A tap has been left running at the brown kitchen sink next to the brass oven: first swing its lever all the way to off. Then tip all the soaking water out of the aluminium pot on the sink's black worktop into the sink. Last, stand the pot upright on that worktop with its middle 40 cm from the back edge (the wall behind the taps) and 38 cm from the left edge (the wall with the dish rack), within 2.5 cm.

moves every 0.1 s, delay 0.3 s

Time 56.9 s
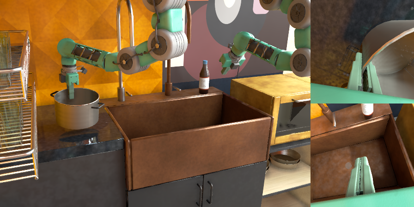C519 R588593638477577560593500536000e637551512 L401614593494600507556510418006e482553534

L499512499
L501509499498500500500
hold
L500502500
hold
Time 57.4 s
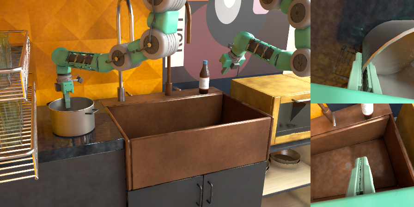C519 R588593638477577560593500536000e637551512 L397625590501600499552499415006e474551538

hold
hold
L500502500500500500530
L500501500
L500500500
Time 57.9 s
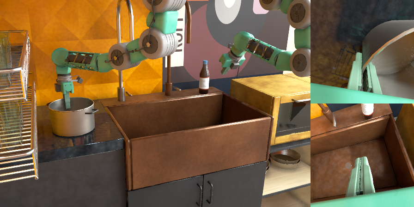C519 R588593638477577560593500536000e637551512 L397626590501600498552497415006e473550539

hold
L500499500
L500496500
L500487500
L500477500
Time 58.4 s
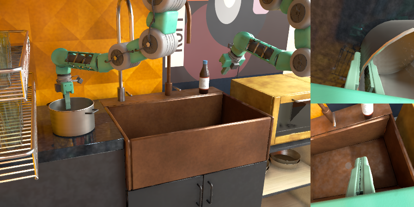C519 R588593638477577560593500536000e637551512 L397626590501600497552497415015e473550539

L499463500
L500453499
L505447496500498500500
L512450490500496499500
L522457481500492499500
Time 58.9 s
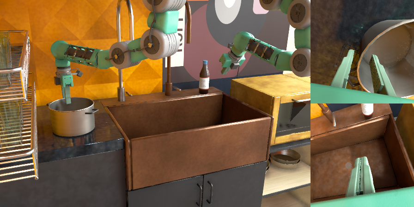C519 R588593638477577560593500536000e637551512 L397615590501600498552498415036e474549538

L529466474500489499500
L534471470500487499500
L535474469499487499500
L529477474499489500500
L522483481499492499500
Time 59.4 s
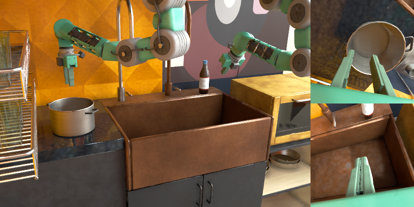C519 R588593638477577560593500536000e637551512 L406593582501600499562499421036e482545533

L512492490
hold
hold
hold
hold
